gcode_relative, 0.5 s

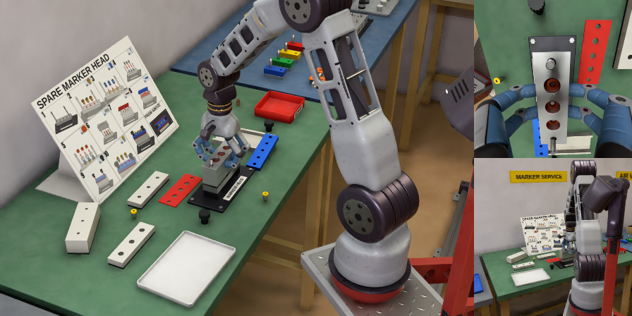R 452 -441 79, 0 2 -100, 66 -75 -1, 34, tips 18 -25 130, 18 25 129, -18 25 130, -18 -25 130. Base. Camera 1003 909 1078, -33 -76 -56, -91 41 0

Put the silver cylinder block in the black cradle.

G91 G1 X0.0 Y0.1 Z-6.0 A0.0 B0.0 C0.0 S39.1
M100 (thumb) 0.0 -14.5 5.9
M100 (index) 0.0 21.6 9.7
M100 (middle) 0.0 20.8 8.7
M100 (ring) 0.0 -21.2 8.8
